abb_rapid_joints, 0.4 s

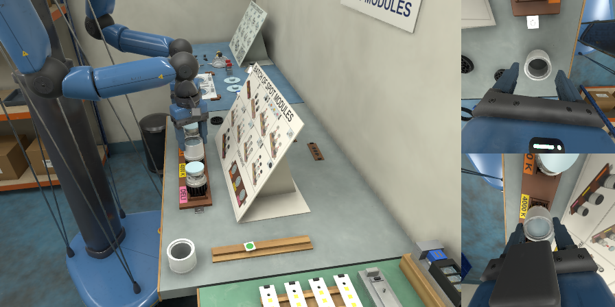R joints -33 2 93 0 -95 -109, 389 -16 106, 0 0 -100, 62 78 0, 58. L joints -3 -27 113 0 -85 108, 259 208 74, 0 0 -100, -96 -27 0, 74. Torso joints 835. Base. Camera 798 -732 605, -31 77 -56, 93 35 -4
T_ROB_R: MoveAbsJ [-32.9,2.0,93.1,-0.1,-95.2,-108.5], vmax, fine, tool0;
T_ROB_R: g_MoveTo 58.4;
T_ROB_L: MoveAbsJ [-2.5,-27.4,112.7,-0.1,-85.3,107.9], vmax, fine, tool0;
T_ROB_L: g_MoveTo 74.3;
Set_torso [835.1];
Set_base [0.0,0.0,0.0];

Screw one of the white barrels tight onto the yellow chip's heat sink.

T_ROB_R: MoveAbsJ [-32.8,2.0,92.6,0.0,-94.9,-58.2], vmax, fine, tool0;
T_ROB_R: g_MoveTo 51.3;
T_ROB_L: MoveAbsJ [-2.5,-27.4,112.7,-0.1,-85.4,107.9], vmax, fine, tool0;
Set_base [0.1,0.0,0.0];
